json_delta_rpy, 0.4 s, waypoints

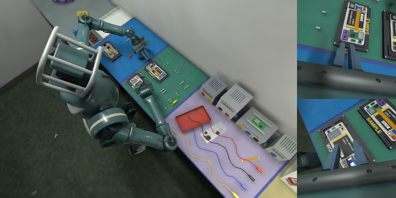R 307 53 78, 10 72 -69, 99 -13 0, 30. L 444 244 51, 19 -74 -64, -97 -25 0, 10. Base. Camera 199 -543 1110, 8 41 -91, 88 -45 -12

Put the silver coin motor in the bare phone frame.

{"right": {"position": {"x": 14.0, "y": -36.8, "z": 11.9}, "rotation": {"roll": -4.7, "pitch": 0.9, "yaw": -25.4}}, "left": {"position": {"x": -89.3, "y": -115.3, "z": 13.7}, "rotation": {"roll": 0.0, "pitch": 0.1, "yaw": -26.9}, "grip": 0.06}, "base": {"forward": -0.1, "left": 0.0, "turn_left": 0.0}}
